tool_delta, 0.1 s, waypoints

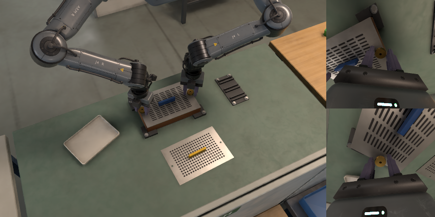R -93 1022 664, 0 100 0, 91 0 -41, 37. L 121 1022 760, 0 100 0, 99 0 -16, 37. Base. Camera 1087, 0 84 55, 100 0 0

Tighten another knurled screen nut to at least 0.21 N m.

R500499500500500501483 L499501500500500501483 B500500500
